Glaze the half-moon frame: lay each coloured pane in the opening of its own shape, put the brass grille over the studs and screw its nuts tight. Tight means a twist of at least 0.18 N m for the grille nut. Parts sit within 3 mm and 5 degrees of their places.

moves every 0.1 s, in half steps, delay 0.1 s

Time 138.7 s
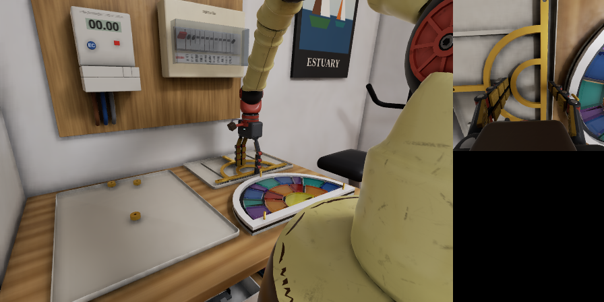C517 R522580471500600499554500416083e537445389

hold
hold
hold
R501494497
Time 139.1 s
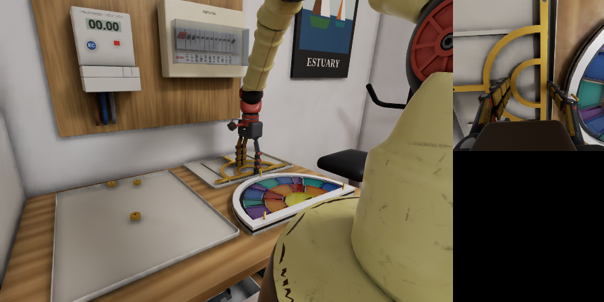C517 R522580471500600499554500416083e537445389

R501478497
R501458497
R501434497
R504422491
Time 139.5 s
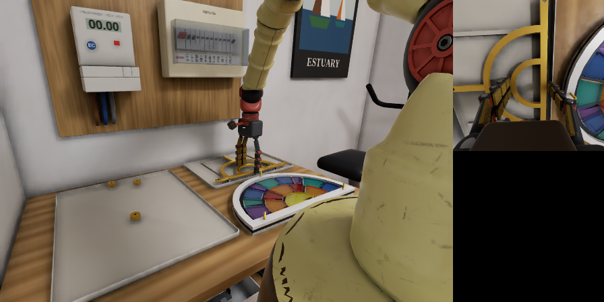C517 R522575470500600499554499416083e537441387

R519440460
R536464431
R547486407500502500500
R551488400
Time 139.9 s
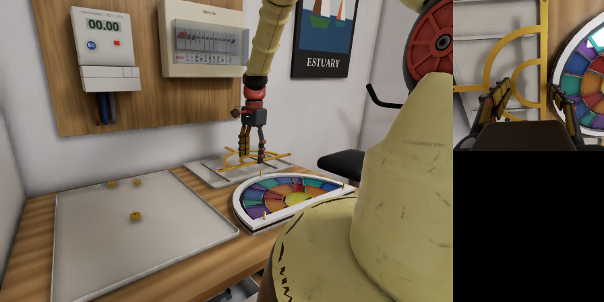C517 R529567459500600500554500416083e541429378

R552492393
R553494392
R552492393
R553492395499502498500
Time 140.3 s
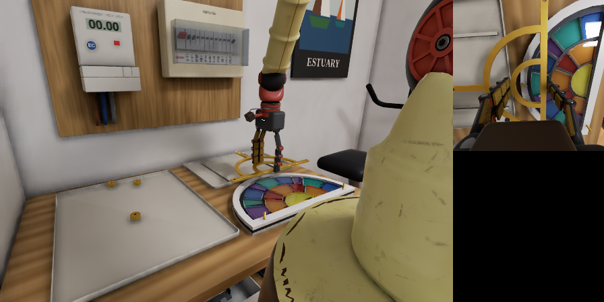C517 R540567437500600500554500416083e546418367

R553492395
R552494397
R546494407498502501500
R540496422
